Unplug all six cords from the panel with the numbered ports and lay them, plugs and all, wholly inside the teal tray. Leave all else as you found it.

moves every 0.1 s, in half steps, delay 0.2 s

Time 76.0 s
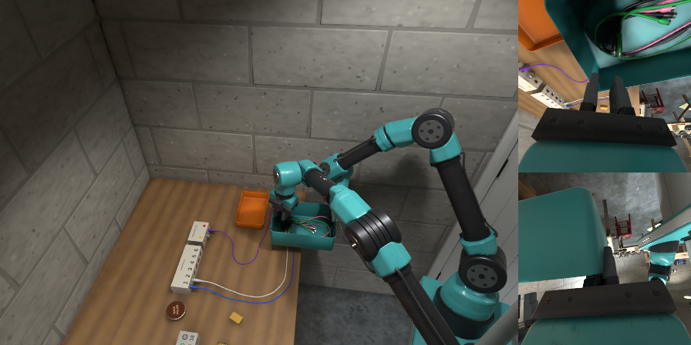C544 R568776468491577436599500485003 L512761462493600494577501436021

L416510434497532507500
L418508434496530509500
L418508434496532509500
L419508436497532507500
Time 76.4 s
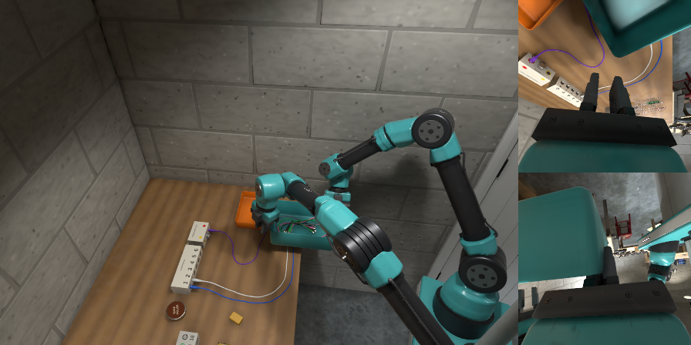C544 R568776468491577436599500485003 L493763447486599494559504420021

L416508434497530507500
L416510434496530509500
L419508436496532509500
L417512438498532509500
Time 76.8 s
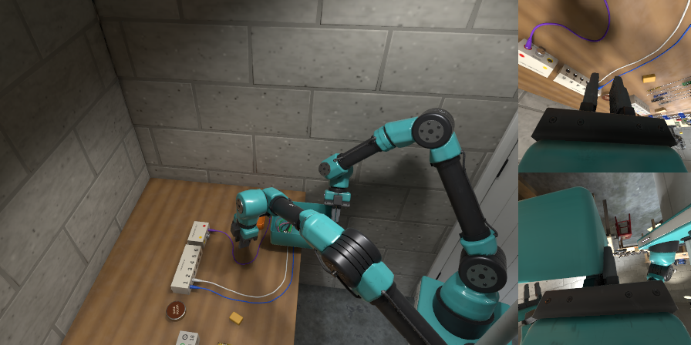C544 R568776468491577436599500485003 L475765433479598496538504408021

L418520444497532507500
L424536453495532507500
L432552468496532509500
L442570486498532509500
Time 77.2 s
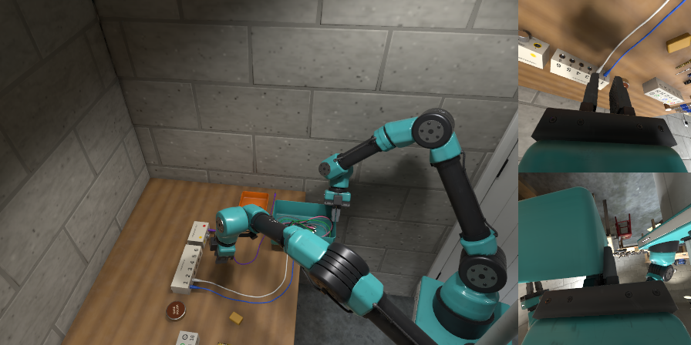C544 R568776468491577436599500485003 L457770420473596499514503401021

L449584499498532509500
L456584505497526507500
L463574508497520505500
L469562507499512504500
